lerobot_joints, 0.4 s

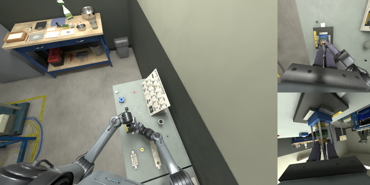R joints 1 2 -33 55 -38 4 -22, 314 120 107, 23 88 -42, -97 25 0, 24. L joints -12 4 -15 102 -40 -89 -108, 316 124 180, 0 0 -100, 27 -96 0, 11. Torso joints 740. Base. Head 15 64. Camera 220 16 1032, 42 11 -90, 26 -97 0
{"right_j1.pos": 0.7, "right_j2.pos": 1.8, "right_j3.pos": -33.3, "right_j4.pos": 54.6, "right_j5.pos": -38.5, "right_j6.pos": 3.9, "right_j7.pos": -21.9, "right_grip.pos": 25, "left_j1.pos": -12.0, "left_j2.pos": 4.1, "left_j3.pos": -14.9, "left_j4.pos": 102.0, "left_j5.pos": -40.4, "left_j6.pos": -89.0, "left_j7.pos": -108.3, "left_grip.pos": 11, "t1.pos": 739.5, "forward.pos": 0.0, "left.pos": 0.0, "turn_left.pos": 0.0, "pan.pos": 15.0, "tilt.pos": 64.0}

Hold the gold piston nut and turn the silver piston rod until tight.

{"right_j1.pos": 0.6, "right_j2.pos": 1.8, "right_j3.pos": -33.3, "right_j4.pos": 54.8, "right_j5.pos": -38.3, "right_j6.pos": 3.8, "right_j7.pos": -21.9, "right_grip.pos": 15, "left_j1.pos": -13.7, "left_j2.pos": 5.4, "left_j3.pos": -19.3, "left_j4.pos": 103.7, "left_j5.pos": -18.2, "left_j6.pos": -88.8, "left_j7.pos": -76.5, "left_grip.pos": 0, "t1.pos": 739.6, "forward.pos": 0.0, "left.pos": 0.0, "turn_left.pos": 0.0, "pan.pos": 15.1, "tilt.pos": 64.0}
